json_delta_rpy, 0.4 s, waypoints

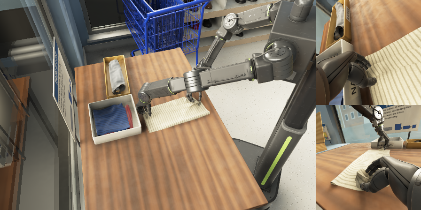R 405 52 824, -47 60 -64, 70 70 15, 30, tips 13 18 104, 18 61 105, 4 61 105, -11 61 102, -22 62 92. L 612 258 825, -30 17 -94, -82 47 34, 30, tips 13 -18 104, 18 -61 105, 4 -60 106, -10 -61 102, -23 -63 92. Base. Camera 127 1059 1906, 31 -60 -74, -90 -43 -3

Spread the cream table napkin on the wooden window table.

{"right": {"position": {"x": 2.0, "y": -3.7, "z": 18.6}, "rotation": {"roll": -0.1, "pitch": 0.4, "yaw": -0.1}, "thumb": {"thumb_x": 0.0, "thumb_y": 0.0, "thumb_z": 0.2}, "middle": {"middle_x": -0.7, "middle_y": 0.0, "middle_z": 0.5}, "ring": {"ring_x": 0.0, "ring_y": -0.1, "ring_z": 0.0}, "little": {"little_x": -2.9, "little_y": -1.2, "little_z": 0.0}}, "left": {"position": {"x": -8.5, "y": -5.1, "z": 15.9}, "grip": 0.20, "thumb": {"thumb_x": 0.1, "thumb_y": -6.5, "thumb_z": 0.0}, "index": {"index_x": 0.0, "index_y": 6.6, "index_z": 0.0}, "middle": {"middle_x": 0.0, "middle_y": 7.0, "middle_z": 0.1}, "ring": {"ring_x": 0.0, "ring_y": 6.6, "ring_z": 0.0}, "little": {"little_x": 0.0, "little_y": 6.7, "little_z": 0.0}}, "base": {"forward": -0.1, "left": 0.0, "turn_left": 0.0}}
